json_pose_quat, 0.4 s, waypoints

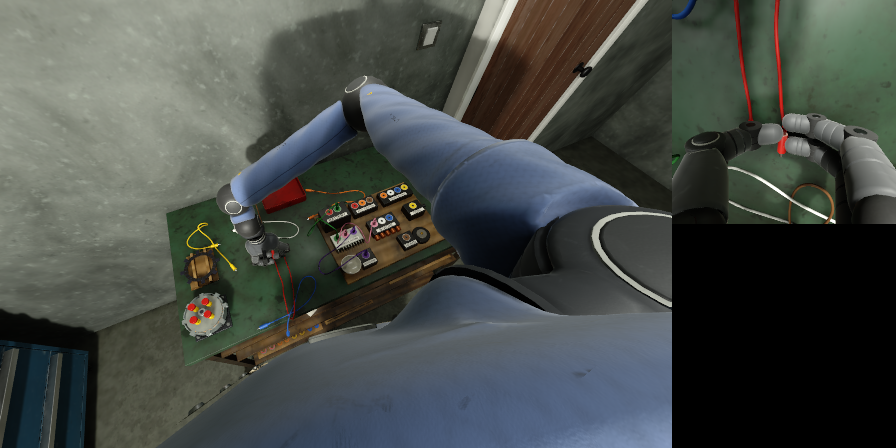R 596 26 824, -1 -9 -100, 12 99 -9, 0, tips 0 -13 158, 15 7 158, -15 12 159. Base. Head -24 58. Camera 121 -30 1744, 48 -21 -85, -40 -92 0
{"arm": {"position": [0.596, 0.026, 0.824], "rotation": [0.002, -0.061, -0.997, 0.046], "gripper": 0.000, "thumb": [0.000, -0.013, 0.158], "index": [0.015, 0.007, 0.158], "middle": [-0.015, 0.012, 0.159]}, "base": [0.000, 0.000, 0.000], "head": [-0.411, 1.012]}

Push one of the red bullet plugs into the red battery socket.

{"arm": {"position": [0.596, 0.036, 0.821], "rotation": [-0.001, -0.062, -0.998, 0.000], "thumb": [0.000, -0.002, 0.151], "index": [0.015, 0.003, 0.155], "middle": [-0.015, 0.002, 0.155]}, "base": [0.000, 0.000, 0.001]}
